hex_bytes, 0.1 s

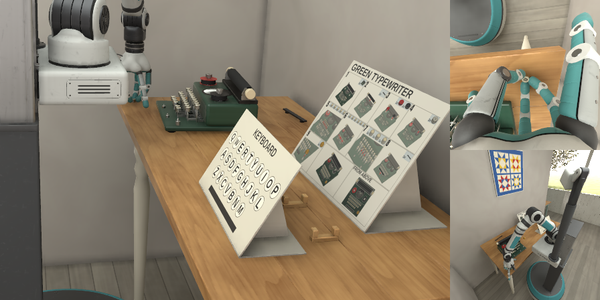R -255 563 2075, 0 100 0, 69 0 72, 11, tips 0 -13 146, 101 -33 139, 9 12 147, -8 11 146, -102 -33 138. Base. Camera 580, 2 33 94, 100 -7 0

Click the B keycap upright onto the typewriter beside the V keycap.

7EC82D7F67F6807A1CFFF8008008007EF80080880080080080080080081C80A815800800800
